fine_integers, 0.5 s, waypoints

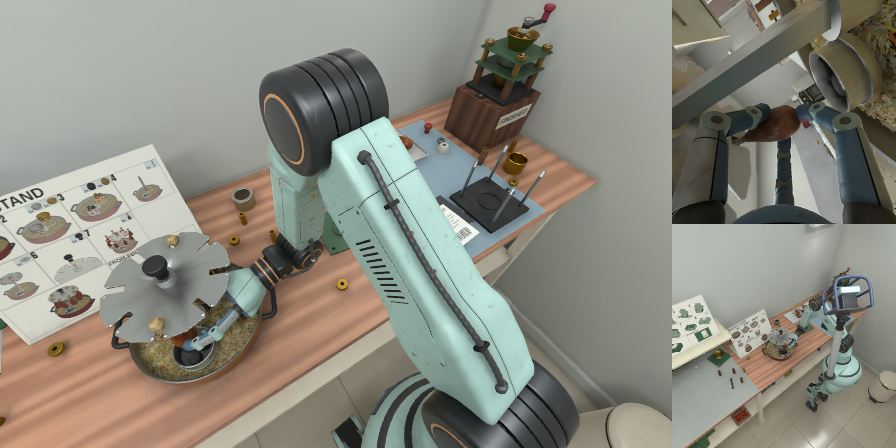R 326 293 124, -17 98 -13, -85 -21 -48, 35, tips 0 -26 146, 20 12 146, -23 13 146. Base. Head -32 52. Camera 36 170 670, 52 -33 -79, -53 -85 0
32617,29301,12361,-16181,7690,9052,3493,0,-2603,14604,2043,1171,14581,-2324,1338,14582,0,0,0,-5578,9065

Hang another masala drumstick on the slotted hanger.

32611,29304,12386,-16316,7698,9058,4208,0,-3079,14617,2402,1403,14602,-2687,1593,14621,-4,17,0,-5571,9064
